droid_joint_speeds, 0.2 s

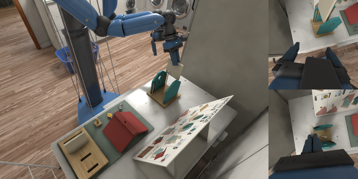R joints -45 39 66 -21 -86 -133, 588 180 1081, 46 -4 -89, -7 -100 1, 8. L joints 31 -14 121 34 -84 -55, 432 281 1020, 57 -30 -76, -47 -88 0, 94. Torso joints 833. Base. Camera 903 -462 1605, -47 49 -74, 71 71 2

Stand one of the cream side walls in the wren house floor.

[0.00, 0.00, -0.08, 0.00, 0.07, 0.02, 1.00, 0.00, 0.00, -0.01, 0.00, 0.00, 0.00, 0.00, 0.000, 0.000, 0.000, 0.00]
